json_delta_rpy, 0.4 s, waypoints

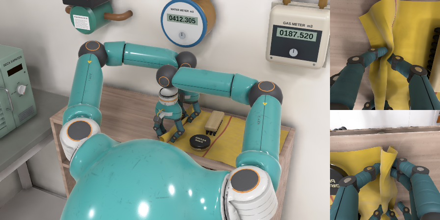R 383 132 17, 3 3 -100, -3 100 3, 7, tips 0 -13 145, 12 11 147, -12 11 146. L 518 128 18, 11 3 -99, 2 -100 -3, 16, tips 0 10 146, 12 -4 148, -12 -42 147. Base. Camera -571 -391 789, 74 42 -52, 47 -88 -3

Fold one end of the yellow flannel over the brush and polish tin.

{"right": {"position": {"x": 0.0, "y": -0.5, "z": 5.2}, "rotation": {"roll": -0.1, "pitch": -0.5, "yaw": 0.0}, "grip": 0.00, "thumb": {"thumb_x": 0.0, "thumb_y": 6.1, "thumb_z": 0.0}, "index": {"index_x": 0.0, "index_y": -7.7, "index_z": 0.1}, "middle": {"middle_x": 0.0, "middle_y": -6.2, "middle_z": 0.1}}, "left": {"position": {"x": 0.2, "y": 2.1, "z": 4.6}, "rotation": {"roll": 0.4, "pitch": -0.6, "yaw": 0.0}, "grip": 0.01, "thumb": {"thumb_x": 0.0, "thumb_y": -10.4, "thumb_z": -3.4}, "index": {"index_x": 0.0, "index_y": 8.4, "index_z": -3.6}, "middle": {"middle_x": 0.0, "middle_y": 6.0, "middle_z": 0.0}}, "base": {"forward": -0.1, "left": 0.2, "turn_left": 0.0}}
